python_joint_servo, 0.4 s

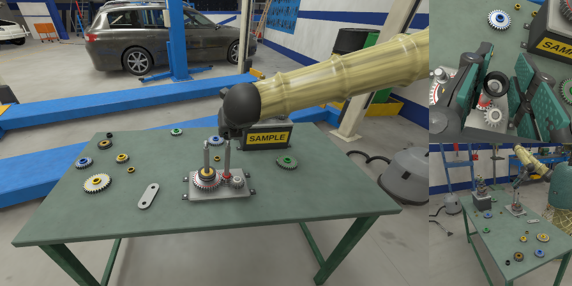R joints 145 45 51 136 -111 -68 -82, 648 -165 266, 73 -8 -67, -10 -99 0, 28. Torso joints 498. Base. Head -11 35. Camera 136 -18 584, 80 -16 -58, -20 -98 0
arm.servo_j([2.537, 0.794, 0.896, 2.373, -1.933, -1.185, -1.439])
arm.gripper.move(0.028)
torso.move(0.498)
base.move(0.000, 0.000, 0.000)
head.move(-0.198, 0.615)

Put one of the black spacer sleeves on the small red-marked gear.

arm.servo_j([2.496, 0.796, 0.878, 2.382, -1.996, -1.180, -1.407])
arm.gripper.move(0.019)
